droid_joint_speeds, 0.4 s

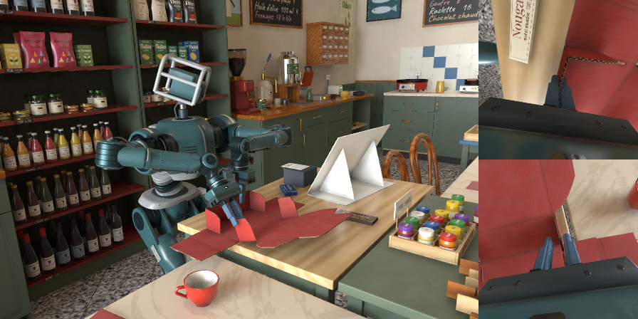R joints 112 54 -116 119 -121 64 -103, 521 -227 72, 62 -3 -79, -4 -100 0, 20. L joints 91 8 -86 98 -87 93 -1, 377 -47 56, -2 -1 -100, 100 -2 -2, 2. Torso joints 261. Base. Camera 1252 -1034 544, -64 73 -24, 75 65 -4

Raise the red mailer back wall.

[-0.03, -0.27, 0.09, -0.63, 0.78, 0.07, -0.62, 0.82, 0.00, 0.00, 0.00, 0.00, 0.00, 0.00, 0.00, 1.00, 0.000, 0.000, 0.000, 0.000]
